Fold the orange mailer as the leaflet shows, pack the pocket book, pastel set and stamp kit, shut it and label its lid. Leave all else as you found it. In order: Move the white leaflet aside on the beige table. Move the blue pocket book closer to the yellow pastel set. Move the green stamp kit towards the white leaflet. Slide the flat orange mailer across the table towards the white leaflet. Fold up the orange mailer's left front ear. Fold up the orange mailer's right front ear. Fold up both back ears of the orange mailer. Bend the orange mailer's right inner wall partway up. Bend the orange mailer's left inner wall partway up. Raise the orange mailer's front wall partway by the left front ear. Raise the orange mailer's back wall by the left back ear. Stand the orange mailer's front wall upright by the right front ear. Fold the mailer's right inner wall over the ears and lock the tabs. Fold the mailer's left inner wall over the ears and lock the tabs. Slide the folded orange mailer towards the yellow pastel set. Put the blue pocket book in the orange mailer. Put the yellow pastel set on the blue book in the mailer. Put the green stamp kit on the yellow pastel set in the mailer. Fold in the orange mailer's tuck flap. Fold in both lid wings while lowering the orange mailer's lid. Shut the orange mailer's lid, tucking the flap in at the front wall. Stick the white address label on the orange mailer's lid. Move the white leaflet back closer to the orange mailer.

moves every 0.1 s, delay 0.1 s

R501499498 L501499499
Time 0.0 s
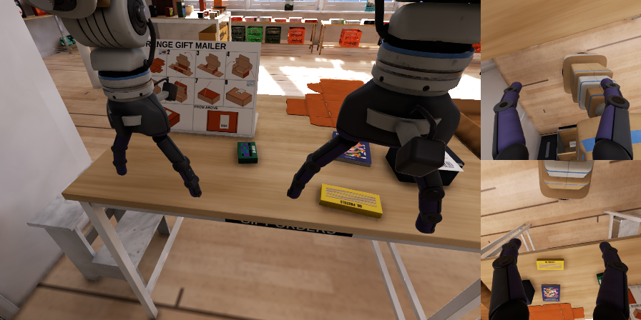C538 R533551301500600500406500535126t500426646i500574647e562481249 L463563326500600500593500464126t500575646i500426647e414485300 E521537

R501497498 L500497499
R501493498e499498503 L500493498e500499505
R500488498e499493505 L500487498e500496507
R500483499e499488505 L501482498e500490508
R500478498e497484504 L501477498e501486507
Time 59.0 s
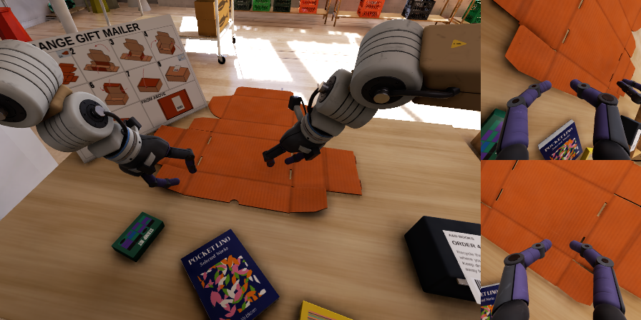C544 R519593352474589538593511536029t500477647i500522646e581515290 L466593340540584536581449529030t500523646i500477646e389518300 E509544

R474510519511479496500
R485516510507487498500
R496519504
R500521500
R501518499501500501500
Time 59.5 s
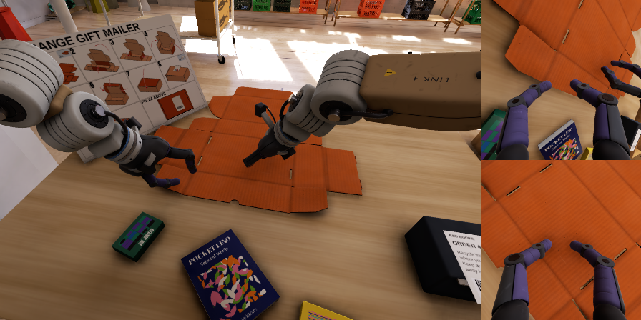C544 R509600359468585542580500561030t500477647i500523647e569521293 L467593340540584536581449529030t500523646i500477646e389517300 E509544

R501515498
R501508498
R502507498t500499500
hold
hold
R502506497 L501486499
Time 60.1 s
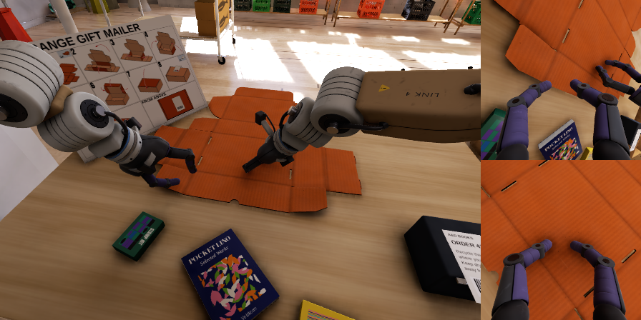C544 R509604360467584543579500561029t500477646i500523646e570525294 L467593340540584536581449529030t500523646i500477646e389518301 E509544

R504506496 L500476499
R509505491 L498481499
R514504486499499499500 L497493499
R520504481499498499500 L495499499
R522504479499498499500i500501501 L493500500
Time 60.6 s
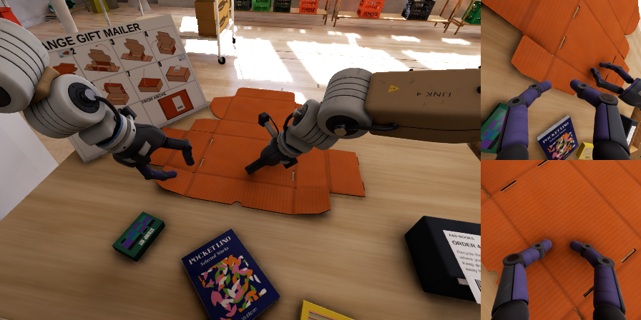C544 R511604358467584543579500561029t500477646i500522646e574524293 L466587340540584536581449529030t500523646i500477646e388515299 E509544

R523504478499498499500t500499501 L491500500500499500500
R523504478499498498500 L491501500
R521505481499498498500 L493501499
R517506485498498499500i500502501 L496500499
R512507490
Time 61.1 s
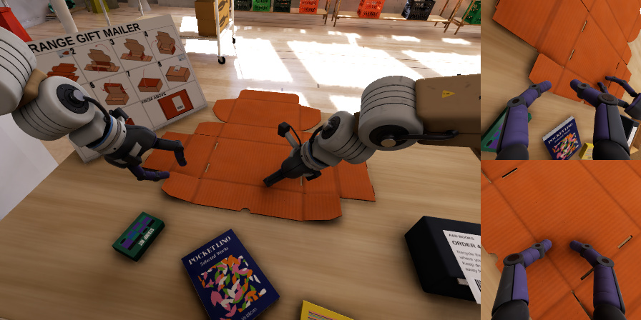C544 R521604349465584542577500564029t500476646i500522647e587521290 L461588341540584536581449529030t500523646i500477646e384517296 E509544

R507507493
hold
Ri500503501
hold
R504507496499500498500
hold
Ri500503501 L502498499
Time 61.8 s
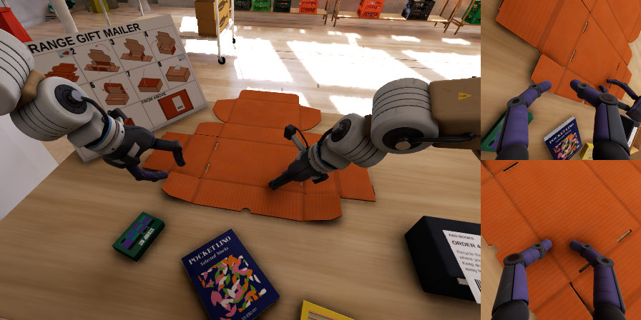C544 R523604347465584542576500565029t500476646i500522646e589521290 L461588341540584536581449529030t500523646i500477646e384517296 E509544

hold
Ri500504501
hold
hold
L485501515500501501500
L472506530500503501500e488508493
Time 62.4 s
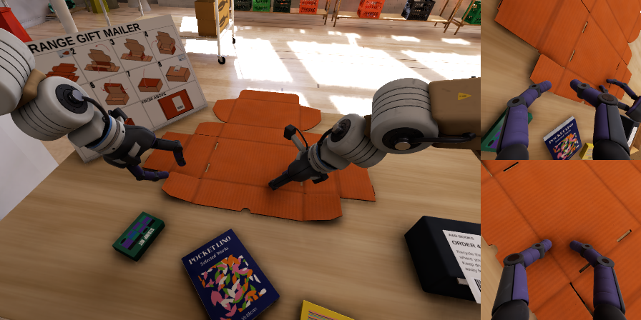C544 R523604347465584542576500565029t500476646i500522646e589521290 L461588341540584536581449529030t500523646i500477646e384517296 E509544

L475517527
Ri500504502 L490527513
Rt500499500 L502529502501500500500
L508524499
L514513497
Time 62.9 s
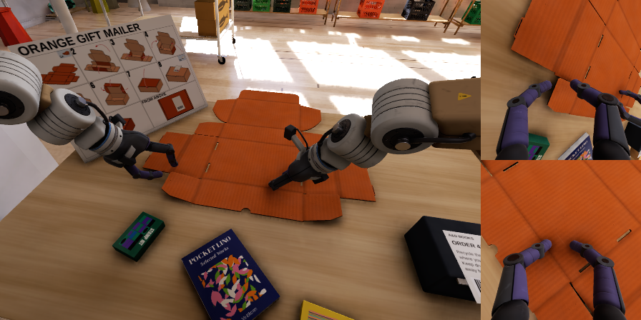C544 R523604347465584542576500565029t500476646i500522646e589521290 L454600350541584535582449527030t500523646i500477646e382523296 E509544

Ri500505502 L518502495
L519486495
L519473496
L522467495
Ri500506501 L527468494
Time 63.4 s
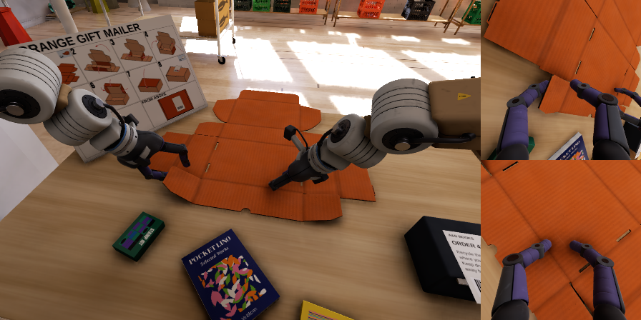C544 R523604347465584542576500565029t500476646i500522646e589521290 L462596349541584536582449527031t500523646i500476647e386522300 E509544

Rt500500501i500506502 L532475493e525480510
L536483492e529484512
Ri500506502 L538493491i500502500e531489513
L540501492
L537510493i500503500
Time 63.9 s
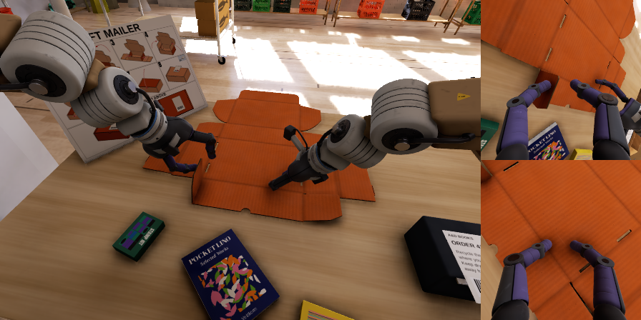C544 R523604347465584542576500565029t500477646i500523647e589521290 L479587345540584536582449527031t500523646i500476647e399513305 E509544

L534519492i500503499
L527528494
L520530495i500502499
L511520497
L503504498
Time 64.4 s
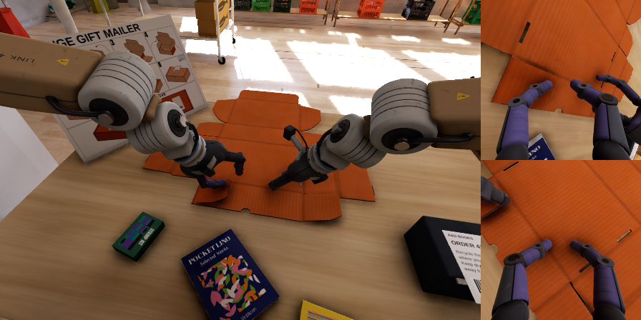C544 R523604347465584542576500565029t500477646i500523647e589521290 L493600343540584536582449527027t500523646i500479646e415519312 E509544

Rt500499500 L493480500i500499501
L484460502i500498501
Ri500506502 L474454504i500498501
Ri500507502 L466460506e466481481
L458468508i500499500e461487478
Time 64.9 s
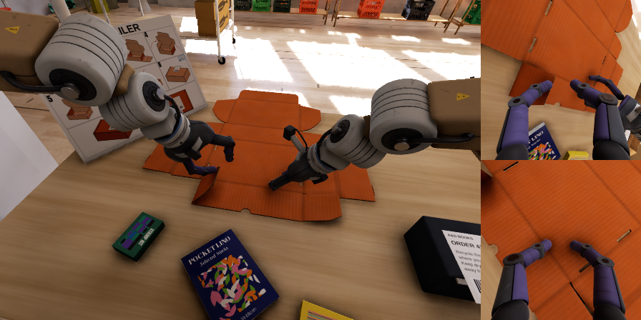C544 R523604347465584542576500565029t500476646i500523646e589521290 L485586344541584536582449527029t500523646i500478647e408513308 E509544

L455476508e462493478
L470487504e476500487
Le491502496
hold
L502499499
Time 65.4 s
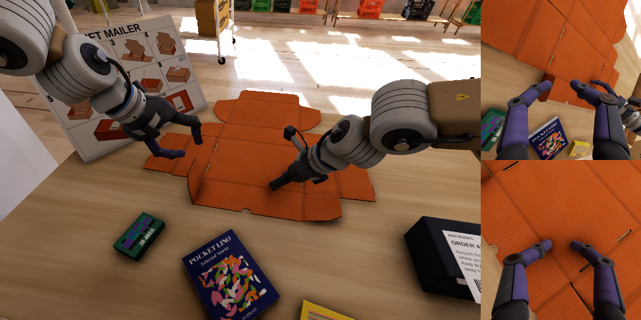C544 R523604347465584542576500565030t500477646i500523646e589521290 L471578347541584536582449527029t500523646i500477647e394510300 E509544

hold
hold
R505494496498501499500 L502498499501503502500
R507483495497503499500i500507502 L503497499503507504500
R509480495495509501500i500504501 L506494499508516510500
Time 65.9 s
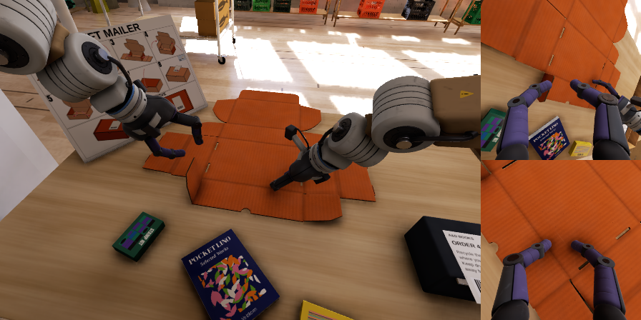C544 R524603346466585541577500564034t500476646i500527648e589520289 L471578347540585535583450524029t500523646i500477647e394509300 E509544

R512487492493515502500t500501500i500497499 L509492499513526516500
R516492490491519504500i500495498 L515491501515531518500
R520493489490523505500 L520492504514532517500e528485505
R524491488489529507500i500497499e513494493 L529498509511530512500
R528490486488533509500e517494491 L538504514509528506500
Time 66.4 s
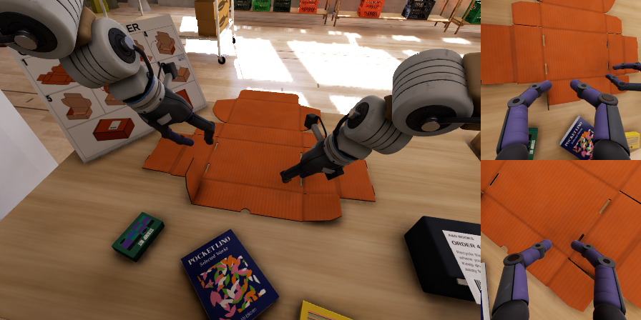C544 R531597342473588538592513536031t500477646i500524647e592515287 L478575348535587536593474472029t500523646i500477647e403503302 E509544

R530490485488535512500e525498488 L542515518508528503500
R531490484489536514500e531502485 L542525521508530504500
R531490484492536516500e533504482 L541532520510531507500
R530490484494536516500 L540534518512529508500
R527491485496533515500 L538531516510522505500
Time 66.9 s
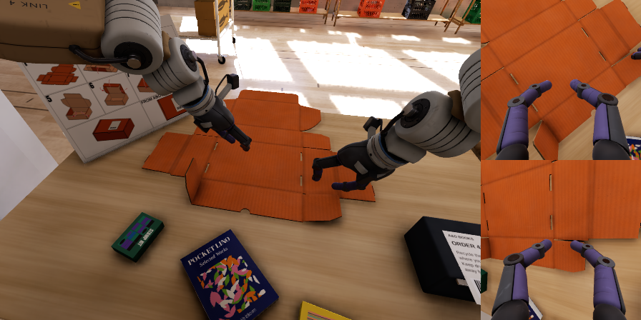C544 R547593335475589539588538472030t500477646i500523646e606514279 L499586358542586528567491426029t500523646i500477647e421508309 E509544

R523495487498528513500 L534527513507515501500
R512509491499517508500 L522526508504507499500
R501523496500508504500 L509527503502502499500
R494527500 L500526501501500499500
R491524501 L499522499
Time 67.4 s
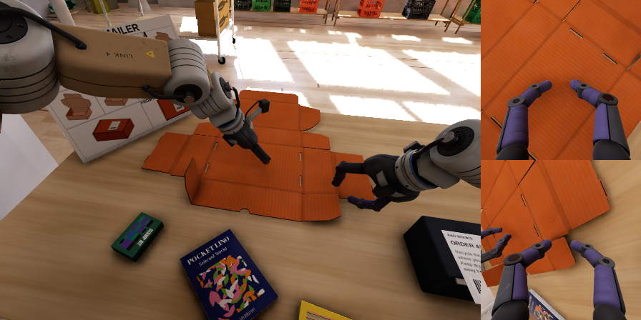C544 R554597331475585545566550444030t500477646i500523646e617520273 L511601364545585527552500415029t500523646i500477647e436519313 E509544

R487513501 L499512498
R482502501
R481486503 Lt500501500
R482474503
R479467503e480476507 Lt500502501
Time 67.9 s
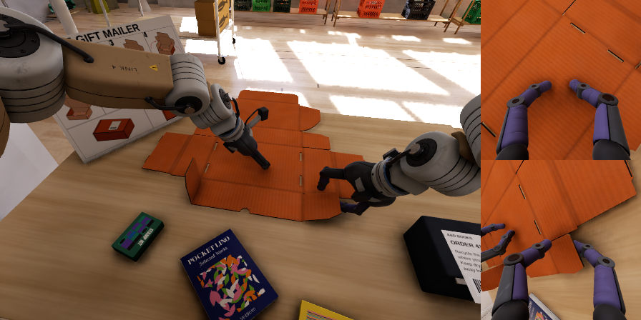C544 R547599333475585545566550444030t500477646i500524647e612523278 L511604364546584528552500415029t500523646i500477646e436523314 E509544

R474469504i500499500
R468475505
R465484506i500498500 Li500499501
R461492506i500497500 Lt500502501
R460500506
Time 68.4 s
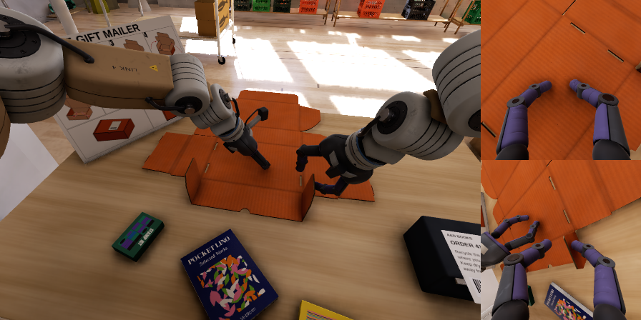C544 R532588335475586545566549444031t500477646i500525647e600513283 L511605364546584528552500414029t500523646i500477646e437523314 E509544

R463511506i500497499
R468520505i500497499
R475528504 Lt500502501
R481530502
R489519501 Lt500503501
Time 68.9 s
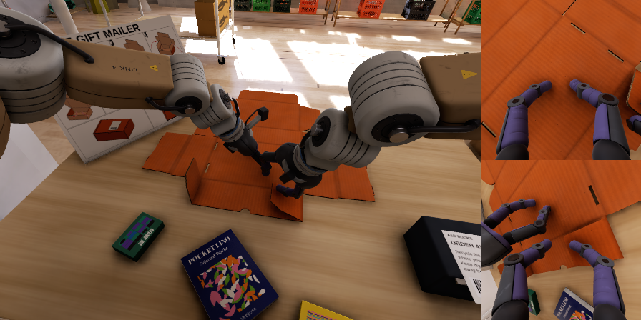C544 R516597338475586545566549443028t500477646i500522646e583518291 L511604364546584528552500414029t500523646i500478646e437523314 E509544

R498504500
R507480498i500502501 Li500498501
R516461496i500503501e516473489 Li500498502
R527454494
R535459492
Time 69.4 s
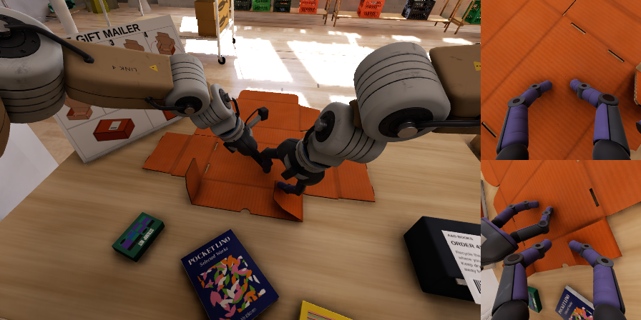C544 R518590338475585546566550444028t500477646i500521646e584516290 L511605364546584528552500415029t500524646i500478646e437523314 E509544

R544468491 Lt500502501
R545478491 Li500496501
R531488493
R512495497
hold
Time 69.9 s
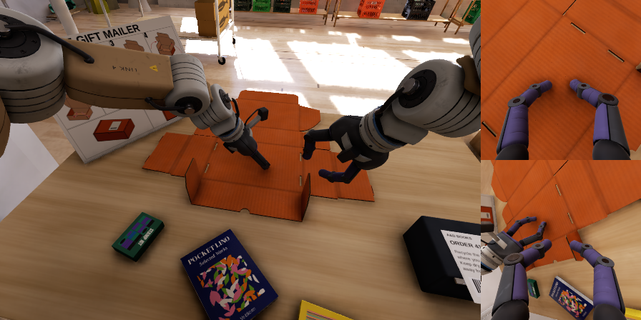C544 R536579334474585546566550444029t500477646i500522646e601509280 L511605364546584528552500415029t500523646i500478647e436523315 E509544

hold
hold
hold
R501499502 L496493500498498501500t500503501i500496501
R505501507 L491482505496494501500
